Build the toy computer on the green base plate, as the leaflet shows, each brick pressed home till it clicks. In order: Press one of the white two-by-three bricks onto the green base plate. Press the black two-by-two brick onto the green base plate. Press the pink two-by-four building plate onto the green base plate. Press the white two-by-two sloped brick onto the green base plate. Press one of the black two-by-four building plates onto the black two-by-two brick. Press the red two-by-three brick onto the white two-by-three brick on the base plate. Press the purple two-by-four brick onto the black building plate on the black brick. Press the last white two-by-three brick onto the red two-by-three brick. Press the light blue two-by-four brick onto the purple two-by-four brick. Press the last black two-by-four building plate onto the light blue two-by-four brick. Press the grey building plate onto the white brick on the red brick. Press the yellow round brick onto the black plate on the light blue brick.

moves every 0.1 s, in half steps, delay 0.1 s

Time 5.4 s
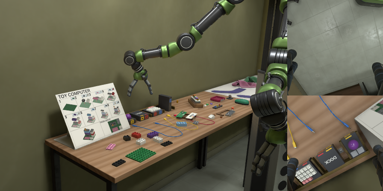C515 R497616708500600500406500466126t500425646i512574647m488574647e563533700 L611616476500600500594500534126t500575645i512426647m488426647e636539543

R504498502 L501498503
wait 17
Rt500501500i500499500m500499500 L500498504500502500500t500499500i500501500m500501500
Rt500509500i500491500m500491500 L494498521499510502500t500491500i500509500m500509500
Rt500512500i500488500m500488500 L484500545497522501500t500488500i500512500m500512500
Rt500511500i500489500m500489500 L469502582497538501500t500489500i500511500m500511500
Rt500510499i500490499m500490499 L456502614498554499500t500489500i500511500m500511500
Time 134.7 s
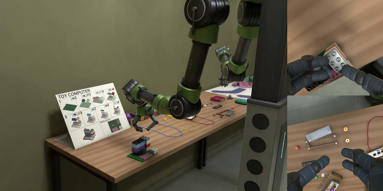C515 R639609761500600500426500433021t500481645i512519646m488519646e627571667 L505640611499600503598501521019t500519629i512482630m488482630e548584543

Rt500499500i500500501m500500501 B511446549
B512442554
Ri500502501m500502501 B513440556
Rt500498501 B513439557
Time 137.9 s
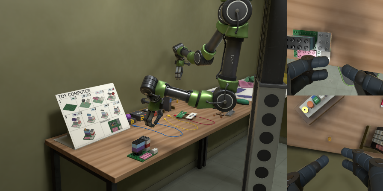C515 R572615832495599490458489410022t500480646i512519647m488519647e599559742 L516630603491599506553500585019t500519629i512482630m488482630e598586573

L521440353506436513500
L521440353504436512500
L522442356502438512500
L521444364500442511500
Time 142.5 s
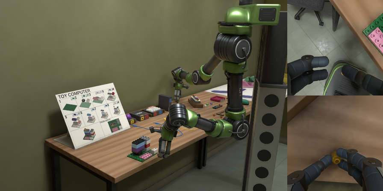C515 R572661834494599489458488410007t500487646i512510647m488511647e599595743 L522650560476597499490499600019t500519629i512482630m488482630e610622581

Rt500516493i500489495m500488495
Rt500515493
hold
Rm500488495
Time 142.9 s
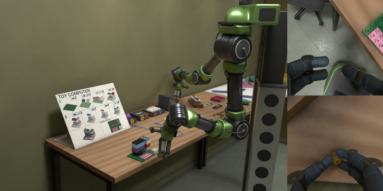C515 R571661834494599489458488410004t500489645i512510646m488510647e598595743 L522650560476597499490499600019t500519629i512482630m488482630e610622581

R502484496
R502462496
R501426498
R501388498
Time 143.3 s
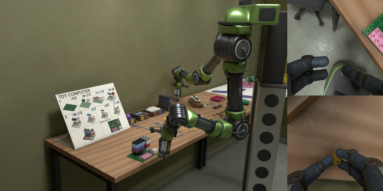C515 R572656833494599489458488410004t500489645i512510646m488510647e599596743 L522650560476597499490499600019t500519629i512482630m488482630e610622581

R495364481500496500500
R485360451500488500500
R473382411498478499500
R461414378498470499500
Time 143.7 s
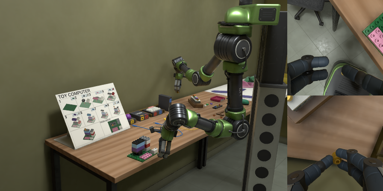C515 R570635828495599490463488408004t500489645i512510646m488510647e598599740 L522650560476597499490499600019t500519629i512482630m488482630e610622581

R455442355498464499500
R452458342498460499500
R451464340498460499500
R449464339498460499500
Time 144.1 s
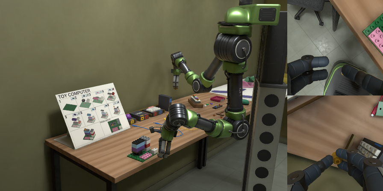C515 R562626804497599489482489402004t500489645i512510646m488510647e598608726 L522650560476597499490499600019t500519629i512482630m488482630e610622581

R449464339498460499500
R449464339498458499500
R449468339498458499500
R449470339498458499500
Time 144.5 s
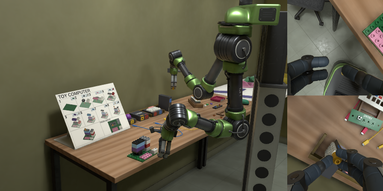C515 R554620778500599489505489401004t500489645i512510646m488510647e598614712 L522650560476597499490499600019t500519629i512482630m488482630e610622581

R449476337498458499500
R449482337498458499500
R448490336497458501500
R448498336497458501500
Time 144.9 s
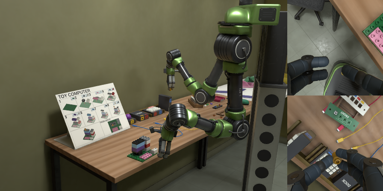C515 R546617752503599490528489405004t500489645i512510646m488510647e598618701 L522650560476597499490499600019t500519629i512482630m488482630e610622581

R448502336497460501500
R448504336498460499500
R448504336498458499500
R448504336498458499500
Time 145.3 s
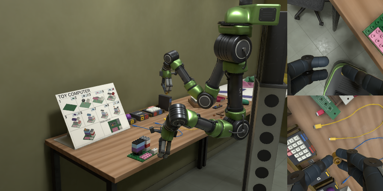C515 R538617725506599491549489414004t500489645i512510646m488510647e600620691 L522650560476597499490499600019t500519629i512482630m488482630e610622581

R448504336497458501500
R448502336497458501500
R448504336497458501500
R448504336500458500500
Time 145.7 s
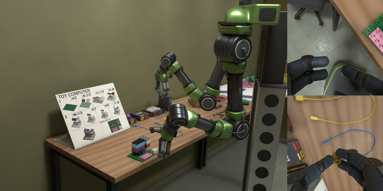C515 R529618699508599492568489428004t500489645i512510646m488510647e598620683 L522650560476597499490499600019t500519629i512482630m488482630e610622581

R448504336500458500500
R448504336498458499500
R448508336497460501500
R448516336497460501500
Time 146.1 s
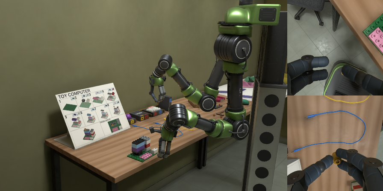C515 R521618672511599495583488446004t500489645i512510646m488510647e593619676 L522650560476597499490499600019t500519629i512482630m488482630e610622581

R448524336497460501500
R449532339497458501500
R451538340499458502500
R451540340499460502500
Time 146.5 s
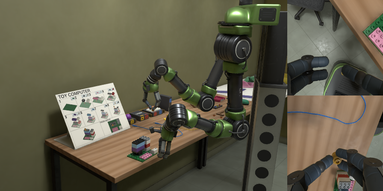C515 R513623646512599497593488466004t500489645i512510646m488510647e588616667 L522650560476597499490499600019t500519629i512482630m488482630e610622581

R451540340499460502500
R451542340497460501500
R451542340497460501500
R450542342497460501500
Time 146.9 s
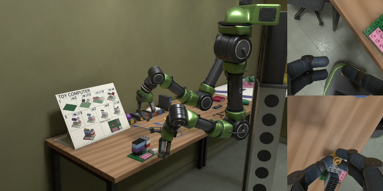C515 R505630620512599500599488488004t500489645i512510646m488510647e582611657 L522650560476597499490499600019t500519629i512482630m488482630e610622581

R452540347497462501500
R456538357497464501500
R465536384499470502500
R475532417499478502500
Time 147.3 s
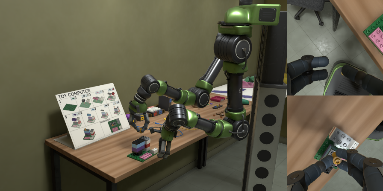C515 R497637595512599503599488510004t500489645i512510646m488510647e575603646 L522650559476597499490499600019t500519629i512482630m488482630e610622581

R485526451 L504498502
R495516476497494501500
hold
hold
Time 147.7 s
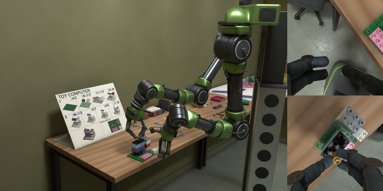C515 R495639590512599503598488514004t500489645i512510646m488510647e573600643 L522650560476597499490499600019t500519629i512482630m488482630e610622581

hold
Rt500513494m500487494
hold
hold
R503498503
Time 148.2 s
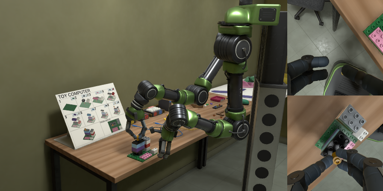C515 R495639590512599502598488514004t500489645i512510646m488510646e573600643 L522650560476597499490499600019t500519629i512482630m488482630e610622581

R502498505
hold
hold
hold
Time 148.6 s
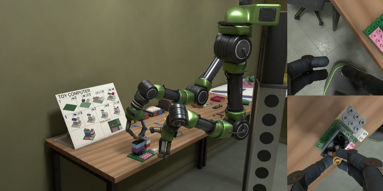C515 R495640591512599502598488514004t500489645i512510646m488510646e573600643 L522650560476597499490499600019t500519629i512482630m488482630e610622581

R505500504496500500500
R507502505492500499500
R506504507
R504504506
R503504503
